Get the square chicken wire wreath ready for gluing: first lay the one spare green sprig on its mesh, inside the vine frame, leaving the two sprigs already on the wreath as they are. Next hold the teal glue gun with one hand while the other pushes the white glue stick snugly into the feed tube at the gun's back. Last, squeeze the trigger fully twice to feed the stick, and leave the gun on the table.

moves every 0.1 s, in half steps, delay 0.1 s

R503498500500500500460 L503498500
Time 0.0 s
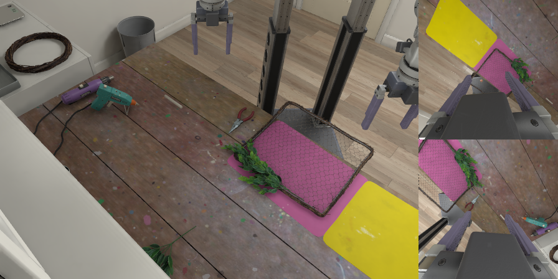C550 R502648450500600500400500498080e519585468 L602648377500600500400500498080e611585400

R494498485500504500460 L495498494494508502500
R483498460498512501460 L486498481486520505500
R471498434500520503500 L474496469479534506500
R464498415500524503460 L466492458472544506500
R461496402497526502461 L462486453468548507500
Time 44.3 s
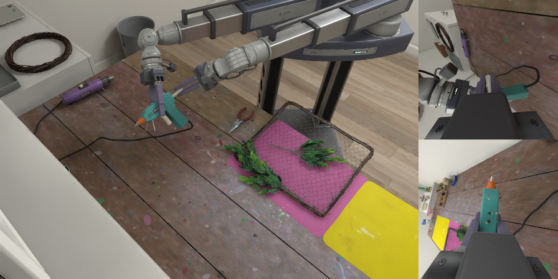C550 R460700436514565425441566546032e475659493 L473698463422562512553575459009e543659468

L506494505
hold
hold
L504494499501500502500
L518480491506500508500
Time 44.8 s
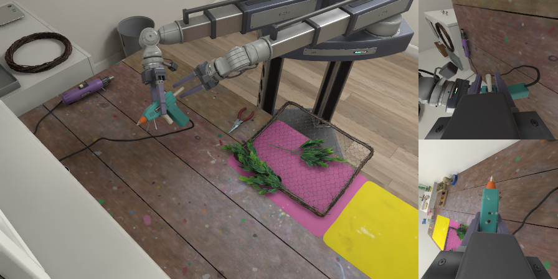C550 R461700437514565425441566546032e476659494 L473697464422561512552575459030e544659470

L532466483512500516500
L540460480513500518500
L537460482513500518500
L523474490508500511500
L509488496
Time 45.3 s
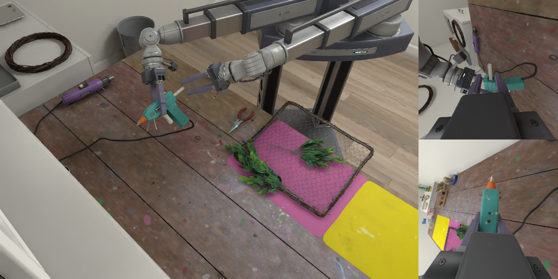C550 R461700437514565425441566546032e476659494 L481690460414549517542585468030e555659464

hold
hold
L500502493515494494540
L499506486532486489540
L499510476545478484540
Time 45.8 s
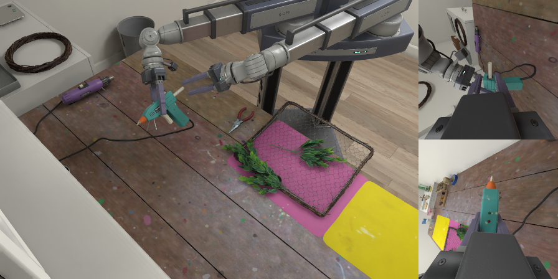C550 R461700437514565425441566546032e475659494 L481690459415549518545586476032e555659462

L498512471556476478540
L496512468559476476534
L496512468561474474500
L497512470560474473500
L497510470557476470500
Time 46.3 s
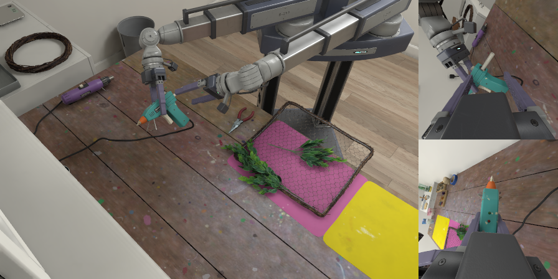C550 R461700437514565425441566546032e475659494 L480694451421555527561572532077e550659451

L497510470556476468500
L497510470556476465500
L497510472554476465500
L497508470552474463500
L497508470550472460500
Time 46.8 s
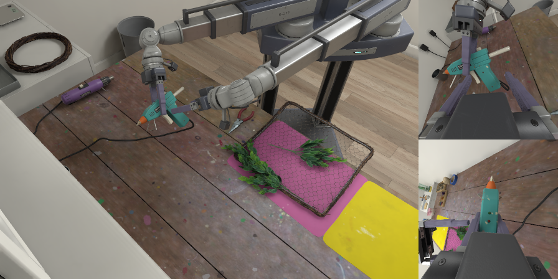C550 R461700437514565425441566546032e476659494 L478697443432561541564524573080e542659435

L495510474544474459500
L487516492523484470500
L478522511500494480500
L475528524490500483500
L475528524488500484500
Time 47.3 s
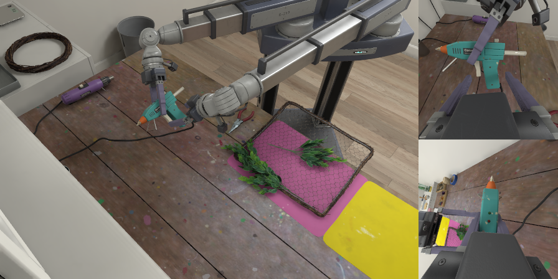C550 R461700437514565425441566546032e476659494 L475702440443569545553490584080e531659427

L477524520488500487500
L483520518488500487500
L488516514490500490500
L492510509494500492500
L498504504498500497500
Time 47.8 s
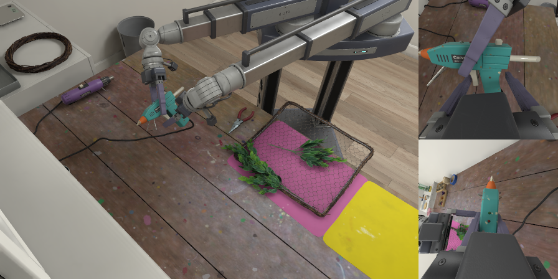C550 R461700437514565426441566547032e476659494 L469709445452579537552492585080e521659436

hold
hold
hold
L501498502500500500460
L501498502500500500460
L503496500501500502460
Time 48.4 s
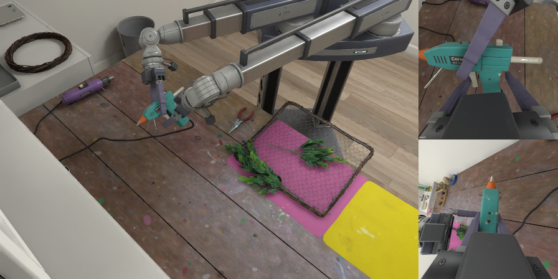C550 R461700437514565426441566547032e476659494 L469709445453580537552492585080e519659437

hold
L502498499501500502460
L502498506500500500460
L502498503500500500490
L503498500498502501490
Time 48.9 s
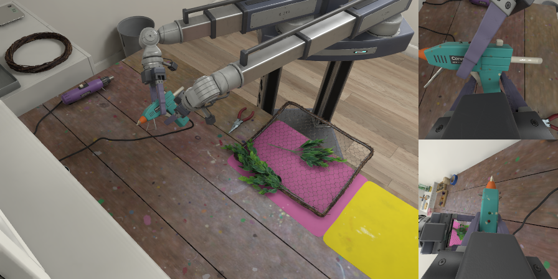C550 R461700437514565425440566546032e475659494 L469709445453580537551491585054e519659437

L502498499498502501490
L501498502498502501490
L501498502498500501490
L501498502498500501490
L500498500498502501490
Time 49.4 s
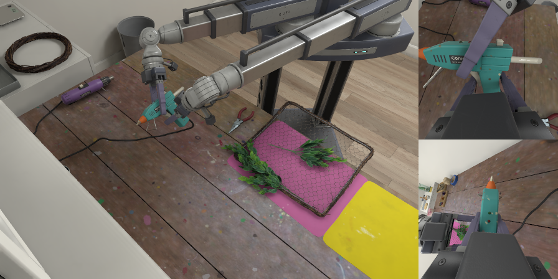C550 R461700437514565425441566546032e476659494 L469709445453580537552491585054e519659437

hold
L503498500
L503498500
R503498500502498499500
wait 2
R503498500503498498500 L503498500498500501526
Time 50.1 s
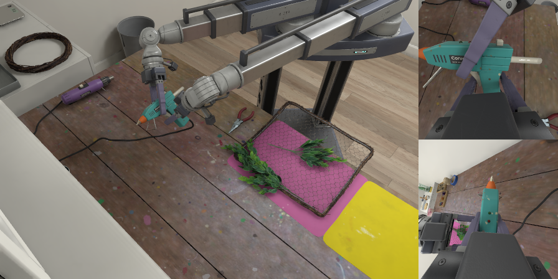C550 R461700437514565425441566546032e476659494 L469709445453580537552491585054e519659437

hold
hold
hold
hold
hold
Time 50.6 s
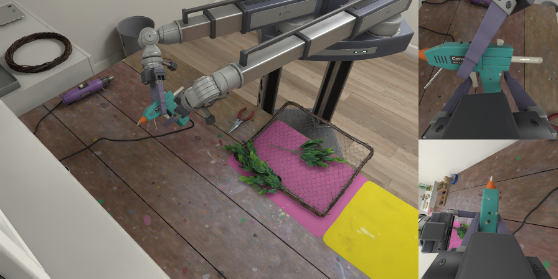C550 R461700437515565426441566546032e475659494 L469709445453580537552491585078e519659437

hold
hold
R503496500500500500500
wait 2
L502496499501500502460
L502496499501500502460
L502498499500500500460
L501498502
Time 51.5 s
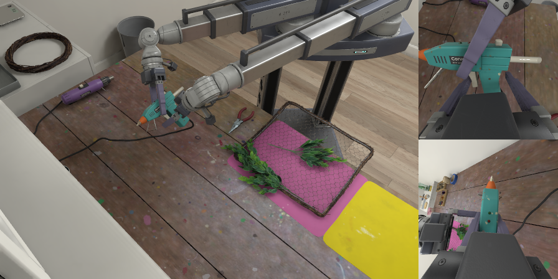C550 R461700437515565426441566546032e475659494 L469709445453580537552491585080e519659437

hold
L503496500501500502460
R499496498 L504496505501502502460
L502498503498502501490
R503496500500500500500 L503496500498502501490
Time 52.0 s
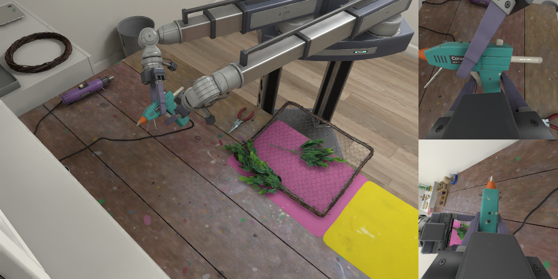C550 R461700437515565426441566546032e475659494 L469709445453580537552491585055e519659437

L503496500498500501490
L501498502498502501490
L501498502498502501490
L503498500498500501490
L503498500498500501490
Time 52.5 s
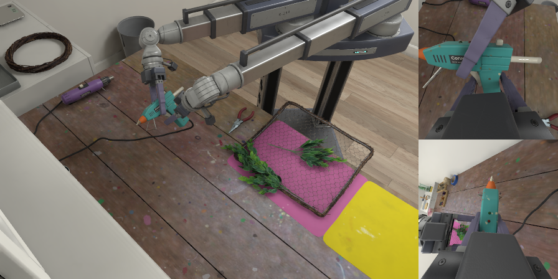C550 R461700437514565425441566546032e475659494 L469709445453580537552491585054e519659437

L501498502498502501490
L501498502498502501490
L503498500498500501490
hold
hold
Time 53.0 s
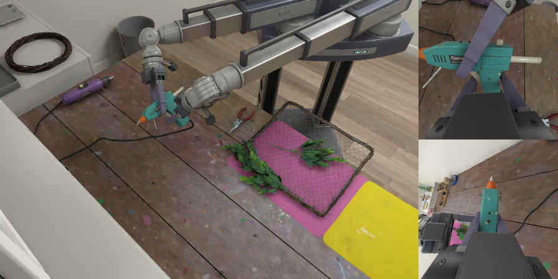C550 R461700437514565425440566546032e475659494 L469709445453580537552491585054e519659437

hold
hold
hold
L502498499498502501526
hold
hold
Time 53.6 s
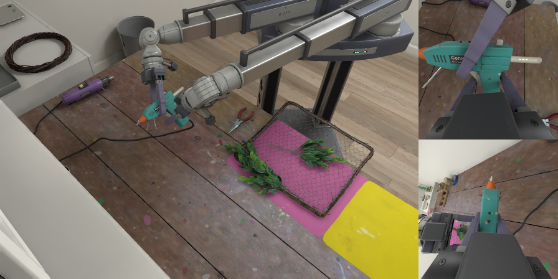C550 R461700437514565425441566546032e475659494 L469709445453580537552491585060e519659436

hold
L501496502
hold
hold
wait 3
L508490494504500505500
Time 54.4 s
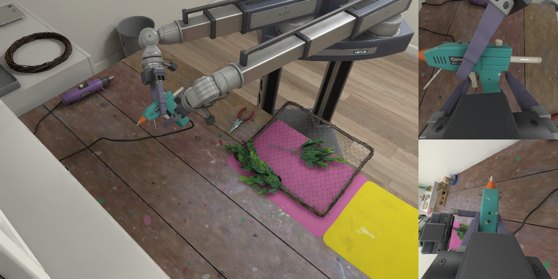C550 R461700437515565425441566546032e475659494 L469709445453580537553492585080e519659437

L517478482508500511500
L525468476512500516500
L529464476513500518500
L530462480513500518500
L532462479513500518500
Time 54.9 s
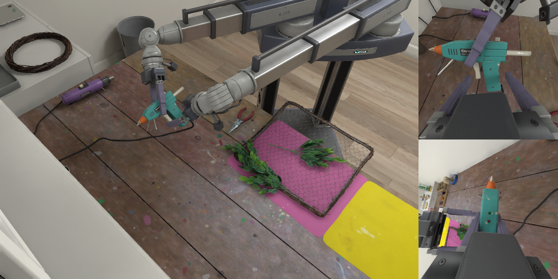C550 R461700437515565425441566546032e475659494 L474703441444570544554490584080e527659430

R509502508504494499500 L525470484510500513500
R520512523510480500500 L511484492505500506500
R526522541517466502500
R526528558521456504500
R523532570523448508500
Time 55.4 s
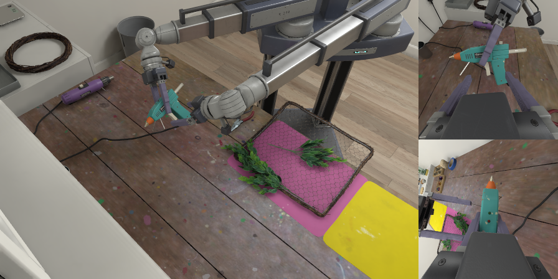C550 R465704443526572435432561540032e473659494 L477699438439563548554490583080e535659425

R515530576523446510500
R504526579521448512500
R493524580520448513500
R480522580518446514500 L503496500
R470520577516446515500
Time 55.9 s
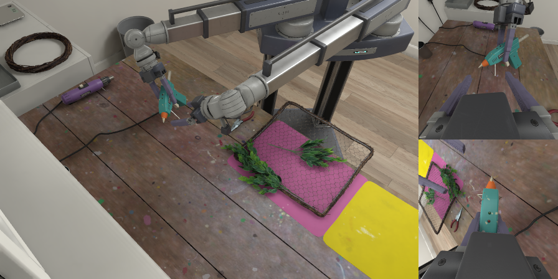C550 R466712464542585468412547510032e464659494 L477699438439563548554490583080e535659425

R460518573513446518500
R449516568510444520500
R443512560507446520500
R436510555506446518500
R430510547504444519500
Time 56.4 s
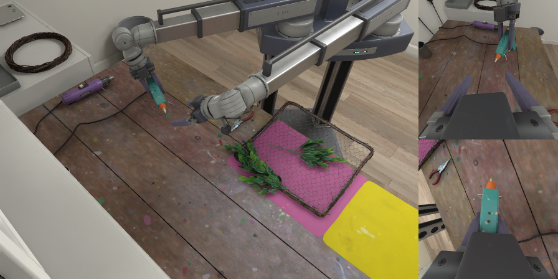C550 R452718483536593497411533468032e455659493 L477699438439563548554490583080e535659425

R426508538500444520500
R424506529497444520500
R424504522496444518500
R425502514496444518500
R426502505492444516500
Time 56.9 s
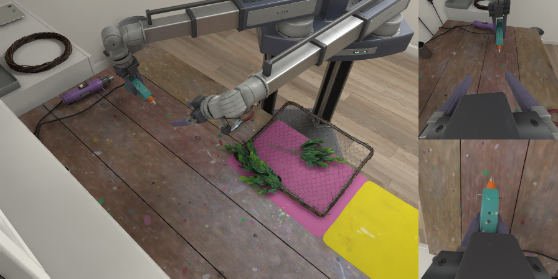C550 R432721491517598510436519426032e446659494 L477699438439563548554490583080e535659425

R430500497491444514500
R434498492490444513500
R445498486489446508500
R456496485488452507500
R469496486491462504500
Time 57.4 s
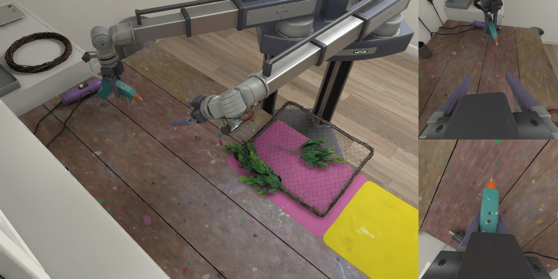C550 R414722490503600505480506402032e437659494 L477699438439563548554490583080e535659425

R480494490492472503500
R490494493495482504500
hold
hold
hold
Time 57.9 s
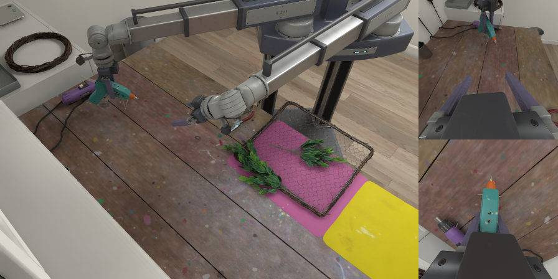C550 R410722488500600501498501400032e434659495 L477699438439563548554490583080e535659425

hold
R502498499 L503502500
R502512499e497518500 L503514500e497518500
R501528502e497534500 L502530499e497534500
R501536502e498542501 L502538499e497542500
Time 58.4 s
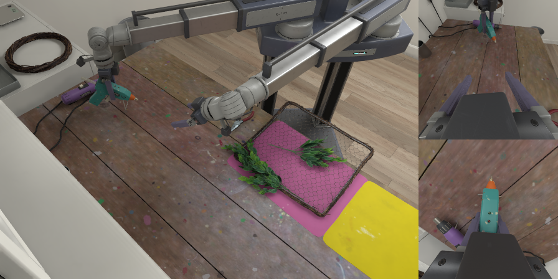C550 R410724487500600501498501400032e434660495 L478701438439563548554490583080e535660425

R502532499e497538500 L502534499e497538500
R502518499e499524498 L503520500e498524501
hold
hold
hold
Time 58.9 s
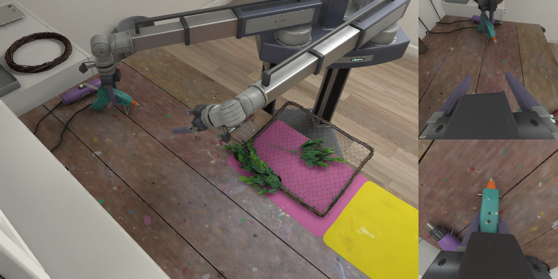C550 R410731488500600500498500400032e434668495 L478708438439563548554490583080e535668425

R502496499500500500530
hold
hold
hold
hold
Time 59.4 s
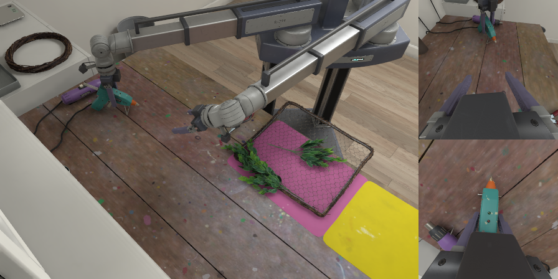C550 R410731487500600500498500400046e434668495 L477708438439563548554490583080e535668425

hold
hold
hold
hold
R501496502
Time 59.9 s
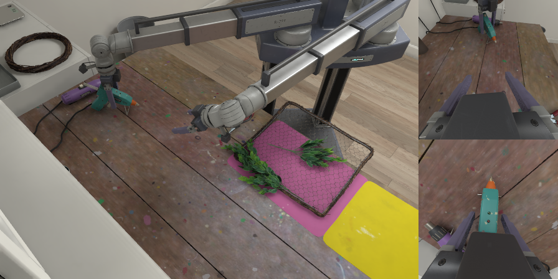C550 R410731487500600500498500400062e434668495 L478708438439563548554490583080e535668425

hold
hold
hold
R502494499 L501494502
R502484499e499490498 L501486502e497490500
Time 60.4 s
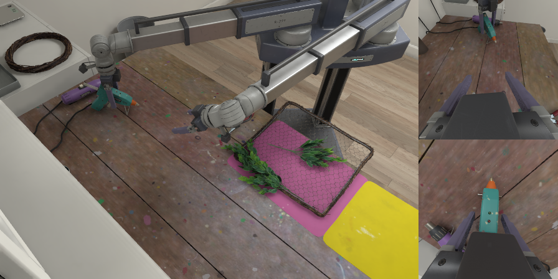C550 R410731488500600500498500400062e434668495 L478708438439563548554490583080e535668425

R502470499e499474498 L502470499e497474500
R503454500e499462498 L502454499e499462498
R503442500e499456498 L503444500e500456497
R501436502e499456498 L503440500e503456498
R500438500e499456498 L502442499e500456497
